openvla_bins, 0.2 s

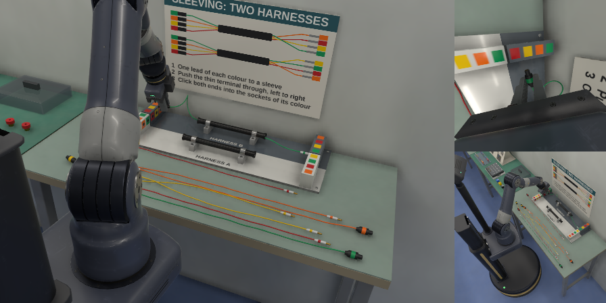R -193 -144 1304, 8 55 83, 15 -83 54, 15. Base. Camera 691, 6 -83 -55

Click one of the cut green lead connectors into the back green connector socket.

139 124 153 143 144 146 1 128 128 128
